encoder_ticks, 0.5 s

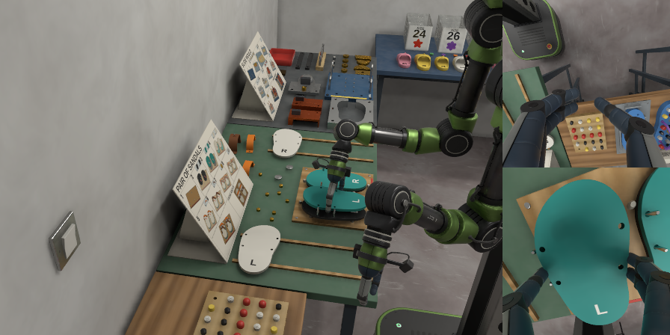R joints -5 -3 99 39 -84 106, 460 -116 62, 1 1 -100, -19 -98 -2, 109, tips 0 -63 145, 12 63 147, -12 63 146. L joints 33 -4 130 -25 -94 -147, 358 460 231, 0 0 -100, 25 97 0, 22, tips 0 20 146, 12 -19 146, -12 -19 146. Torso joints 718. Base. Camera 449 1326 1139, 17 -81 -56, -98 -20 0
1992,2017,3175,2494,1090,3251,109,0,-63,145,12,63,147,-12,63,146,2429,2002,3530,1760,980,372,22,0,20,146,12,-19,146,-12,-19,146,718,0,0,2048

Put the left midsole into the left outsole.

2000,2016,3171,2495,1087,3250,94,0,-37,147,12,39,149,-12,39,148,2428,2003,3530,1759,979,372,22,0,21,146,12,-19,147,-12,-19,147,718,0,0,2048
